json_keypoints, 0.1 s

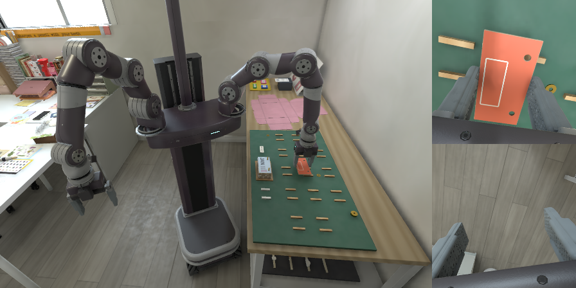R 341 -410 1034, 0 0 -100, 0 100 0, 94. L 278 470 866, 1 0 -100, 39 92 1, 59. Base. Camera 931 -165 1621, -77 23 -59, 33 94 -5
{"right": {"points": [341.5, -409.5, 1153.9, 341.2, -466.7, 1033.9, 341.2, -352.7, 1033.8]}, "left": {"points": [277.5, 469.4, 986.4, 294.0, 506.4, 866.7, 262.7, 433.5, 866.2]}, "base": [0.0, 0.0, 0.000]}

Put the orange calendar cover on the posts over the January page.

{"right": {"points": [341.3, -410.5, 1153.6, 341.2, -467.3, 1033.6, 341.2, -353.3, 1033.7]}, "left": {"points": [255.9, 424.0, 1004.7, 272.2, 459.9, 884.8, 240.8, 388.7, 884.5]}, "base": [0.0, -0.1, 0.000]}
